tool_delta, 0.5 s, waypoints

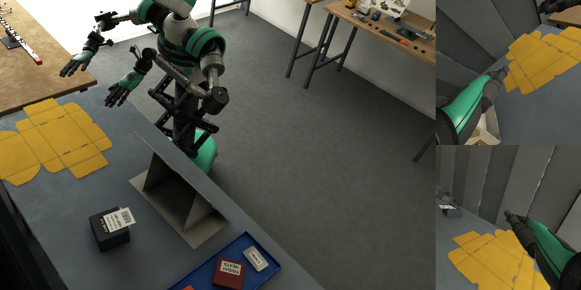R -480 1043 1404, 9 80 -59, -49 -48 -73, 31, tips 64 99 76, 26 140 101, 4 150 105, -17 142 101, -39 121 88. L -265 1034 1293, 0 100 0, 75 0 66, 28, tips 57 -104 74, 26 -140 101, 4 -153 102, -18 -145 98, -40 -121 88. Base. Camera 2059, 9 70 71, 99 -12 0

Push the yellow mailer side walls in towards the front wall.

R463498508514492509498t491505498i500503496m500503497r499502497l499502497 L491465530500500500501t500500500i500497496m500500500r500500500l500498498 B500500500
